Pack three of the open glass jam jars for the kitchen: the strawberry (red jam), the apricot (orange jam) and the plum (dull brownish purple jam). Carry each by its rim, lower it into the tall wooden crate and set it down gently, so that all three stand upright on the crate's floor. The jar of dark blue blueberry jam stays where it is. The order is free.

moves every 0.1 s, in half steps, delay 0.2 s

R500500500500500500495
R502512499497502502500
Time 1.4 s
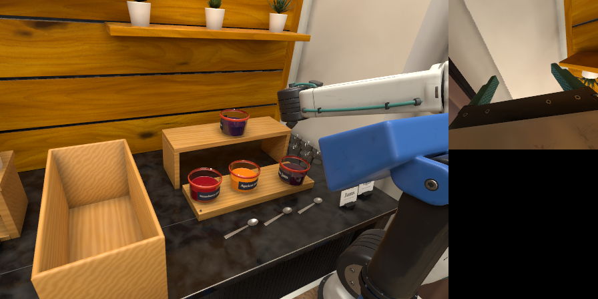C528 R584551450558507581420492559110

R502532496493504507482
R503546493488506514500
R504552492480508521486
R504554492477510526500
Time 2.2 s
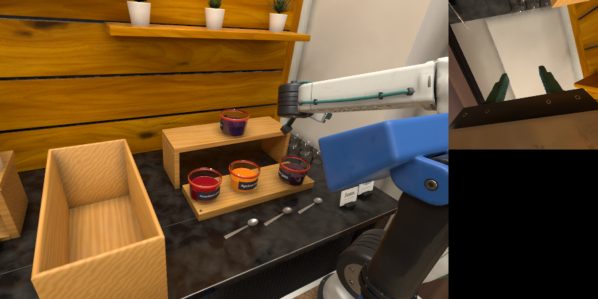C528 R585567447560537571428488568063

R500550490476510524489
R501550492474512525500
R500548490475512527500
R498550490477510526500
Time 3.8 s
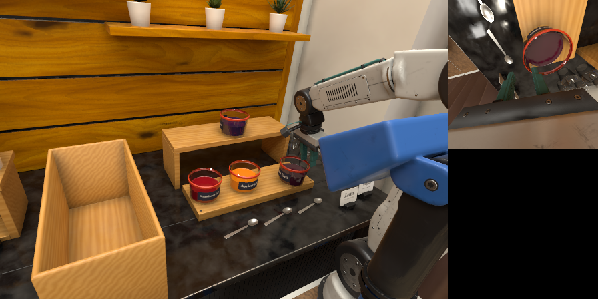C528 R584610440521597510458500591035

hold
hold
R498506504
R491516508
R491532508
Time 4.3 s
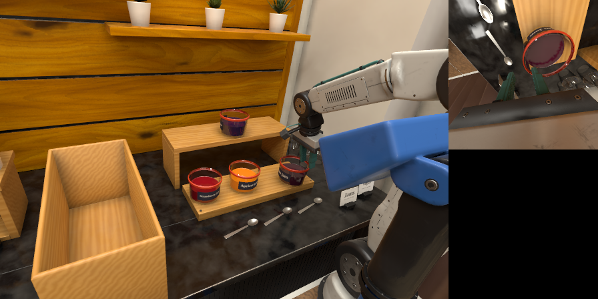C528 R583612440521597510458500591035

R496544505
R500542503
R500532500
R499520498
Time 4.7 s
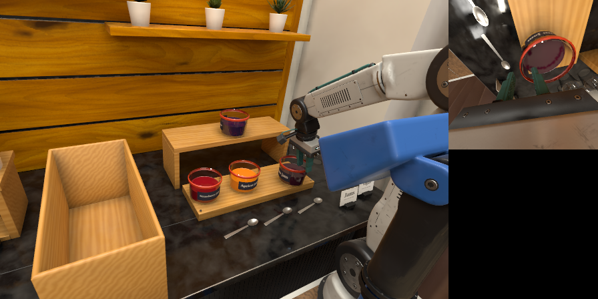C528 R582619441521597510458500591035

hold
hold
R500500500500500500465
hold
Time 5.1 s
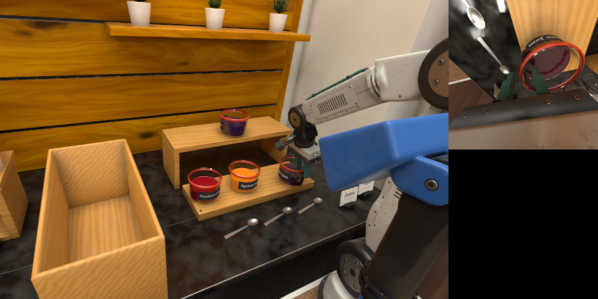C528 R582623441521597510458500591035

hold
hold
hold
hold
hold
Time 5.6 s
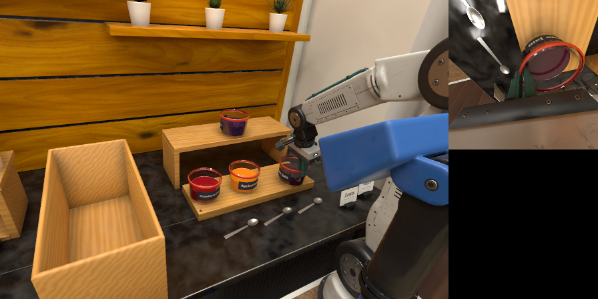C528 R582623441521597510458500591006

hold
R500480500
R500458500
R497430500
R493406500
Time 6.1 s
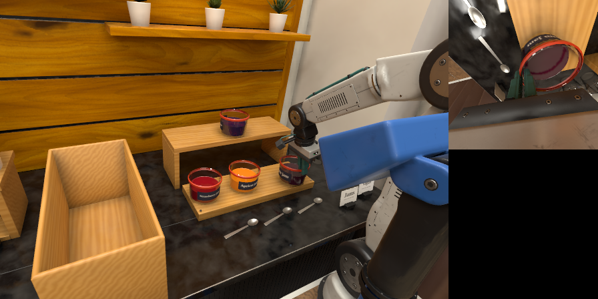C528 R582621441521597509458501591006

R483394493
R469394487
R453402482
R441412478
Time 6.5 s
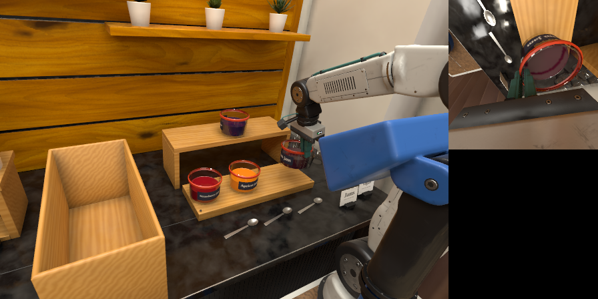C528 R580604440521597509458501591006

R429422471504498502500
R419432468
R412442464
R408452462
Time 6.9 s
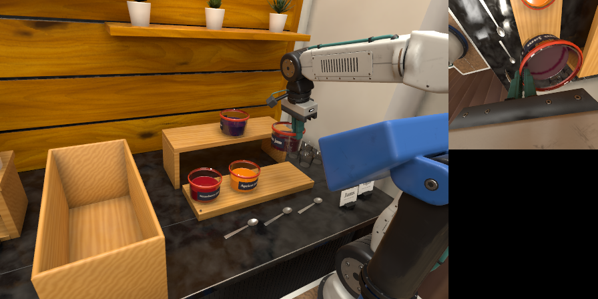C528 R566583434521597510457500590006

R405462461502498503500
R402468461
R399472460
R399478460
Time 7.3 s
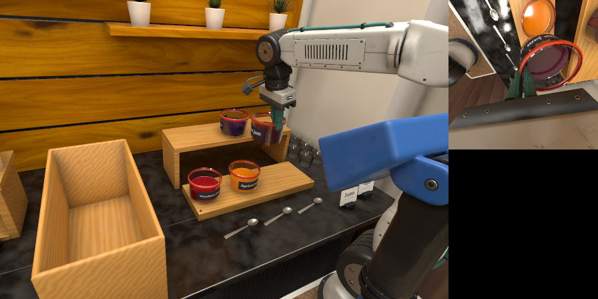C528 R548575427520597510456500590006

R398482459504498502500
R399486456
R399488456
R398492459
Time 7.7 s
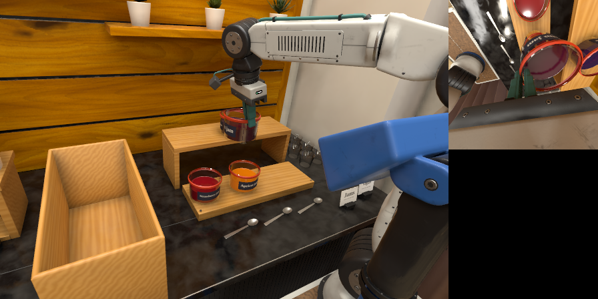C528 R524570417520597512455498589006

R397494460
R398496459502498503500
R397498457
R397498457
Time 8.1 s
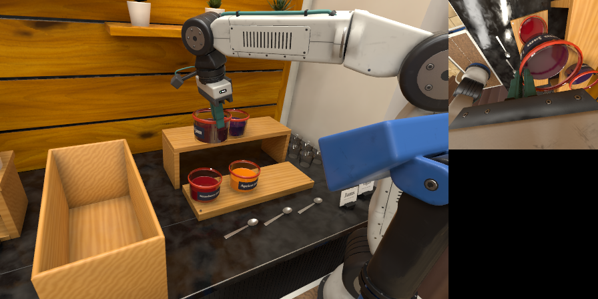C528 R501569408520597512455498589006

R397498457503498500500
R400498458
R398498459
R398498459
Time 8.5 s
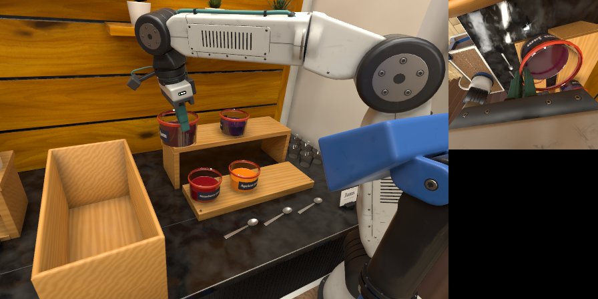C528 R479568399519597513453497588006

R400500458
R400502458
R400502458
R401506459
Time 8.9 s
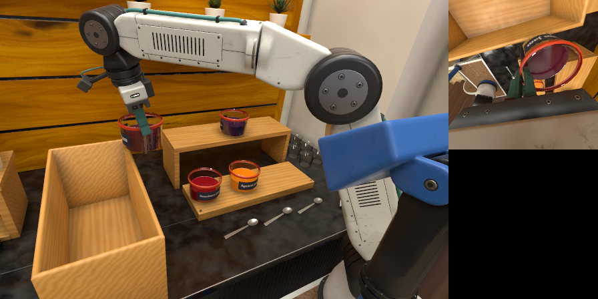C528 R457569390519597513453497588006

R408512462
R417518465
R445524477
R472524488
